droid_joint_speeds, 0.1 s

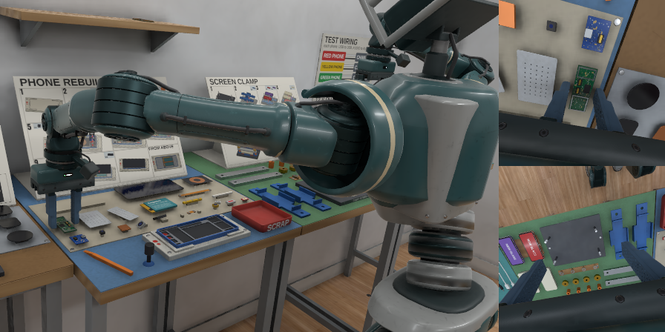R joints 126 68 -91 124 -60 108 -119, 312 -272 271, 0 0 -100, 0 100 0, 110. L joints 100 58 -121 70 -77 71 -172, 514 462 19, 0 0 -100, 1 100 0, 35. Torso joints 366. Base. Camera -346 793 460, 68 -67 -31, -67 -73 11

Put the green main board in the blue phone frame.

[0.00, 0.00, 0.00, 0.00, 0.00, 0.00, 0.00, 0.00, 0.00, 0.01, 0.00, 0.01, -0.01, 0.00, 0.01, 0.79, 0.000, 0.000, 0.000, 0.00]
